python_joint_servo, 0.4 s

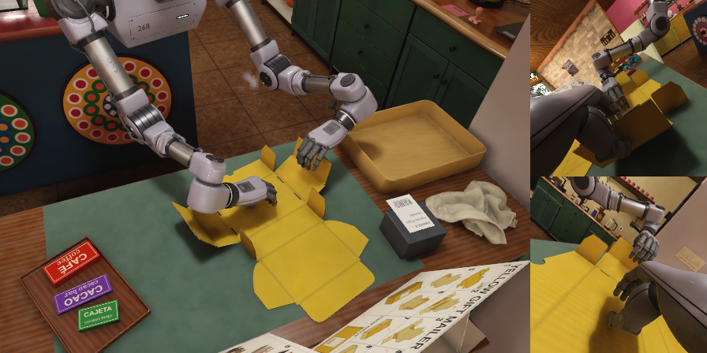R joints 27 -9 78 50 -93 -75, 539 -13 24, 3 37 -93, 5 93 37, 29, tips 16 28 123, 23 72 125, 5 72 125, -13 73 122, -34 73 109. L joints 32 11 81 71 -104 -71, 545 166 85, -1 -36 -93, 2 93 -36, 38, tips 15 -19 124, 23 -72 125, 5 -72 125, -13 -73 122, -34 -73 109. Torso joints 492. Base. Camera 1093 -499 888, -51 47 -72, 63 77 5
right.servo_j([0.470, -0.165, 1.363, 0.870, -1.626, -1.302])
right.gripper.move(0.029)
right.move_thumb(0.016, 0.028, 0.123)
right.move_index(0.023, 0.072, 0.125)
right.move_middle(0.005, 0.072, 0.125)
right.move_ring(-0.013, 0.073, 0.122)
right.move_little(-0.034, 0.073, 0.109)
left.servo_j([0.563, 0.189, 1.410, 1.242, -1.822, -1.245])
left.gripper.move(0.038)
left.move_thumb(0.015, -0.019, 0.124)
left.move_index(0.023, -0.072, 0.125)
left.move_middle(0.005, -0.072, 0.125)
left.move_ring(-0.013, -0.073, 0.122)
left.move_little(-0.034, -0.073, 0.109)
torso.move(0.492)
base.move(0.000, 0.000, 0.000)

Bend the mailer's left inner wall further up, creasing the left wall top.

right.servo_j([0.457, -0.160, 1.355, 0.874, -1.619, -1.314])
right.gripper.move(0.057)
right.move_thumb(0.013, 0.000, 0.125)
right.move_index(0.023, 0.073, 0.126)
right.move_middle(0.005, 0.072, 0.126)
left.servo_j([0.560, 0.090, 1.524, 1.177, -1.852, -1.131])
left.gripper.move(0.034)
left.move_thumb(0.015, -0.023, 0.124)
